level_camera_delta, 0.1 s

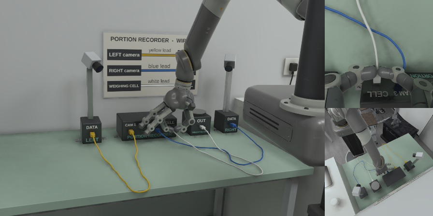R 55 385 1141, -15 99 8, -92 -11 -37, 0, tips 0 -15 157, 30 118 162, 0 8 160, -30 118 162. Camera 1225, 1 25 97, 100 -4 0

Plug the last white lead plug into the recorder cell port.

R495499510500498504500t500503499i500503498m500495497r500503498
